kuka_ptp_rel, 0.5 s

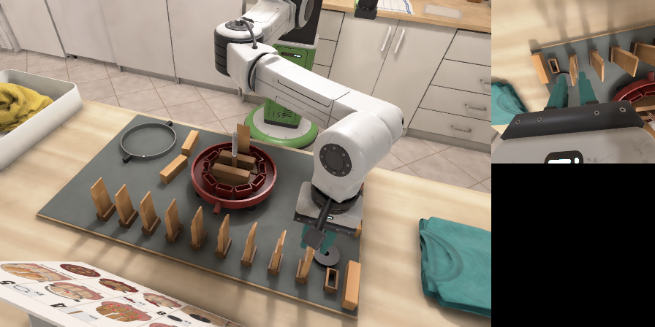R joints 14 91 -89 71 91 -92 -120, 961 166 137, -1 0 -100, -6 -100 0, 24. Torso joints 382. Base. Camera 1292 97 614, -71 -15 -69, -24 97 5

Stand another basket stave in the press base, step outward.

PTP_REL {A1 0.23, A2 -1.93, A3 -0.66, A4 0.48, A5 -1.80, A6 1.58, A7 0.02}
